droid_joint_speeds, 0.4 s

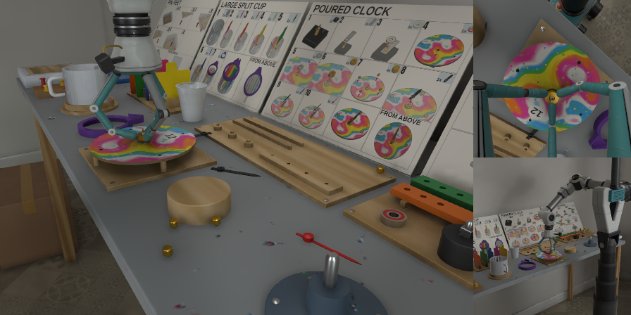R joints 100 -2 -130 87 -75 50 166, 420 120 19, 0 1 -100, -8 100 1, 19, tips 0 -16 167, 14 8 167, -14 8 167. Torso joints 418. Camera 178 -519 284, 53 75 -39, 82 -58 0

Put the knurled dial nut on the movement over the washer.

[-0.02, 0.00, 0.03, -0.02, -0.01, 0.05, -0.33, 0.88, 0.000, -0.017, 0.006, 0.024, 0.009, 0.010, -0.025, 0.017, 0.013, 0.000]
